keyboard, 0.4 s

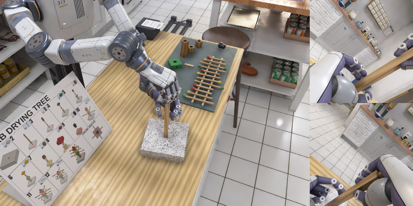R 46 625 669, 17 98 -5, 94 -18 -28, 10, tips 15 35 124, 21 59 125, 4 59 126, -12 52 122, -27 55 109. L 46 724 672, -16 -4 -99, -99 -1 16, 32, tips 15 -23 124, 23 -70 125, 7 -70 125, -10 -40 66, -21 -39 60. Base. Camera 882, 0 70 71, 100 -1 0

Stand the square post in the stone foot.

R> d2 f10 s1 x10 thumb 1 7 -5 index 0 -4 -3 middle 0 -4 -3 L> x1
